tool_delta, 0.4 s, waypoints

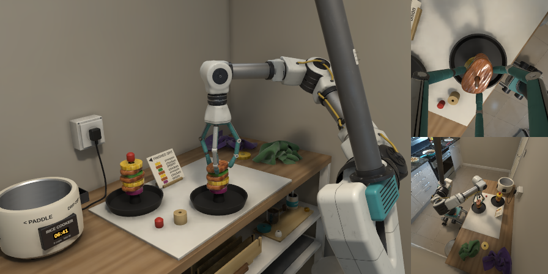R 28 449 1084, 0 100 0, 75 0 -66, 62, tips 0 -37 200, 32 18 200, -33 18 200. Base. Camera 1411, -1 31 95, 100 4 0

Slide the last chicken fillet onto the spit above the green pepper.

R500500502500500500511t500494500i507504500m494503500 B500500500
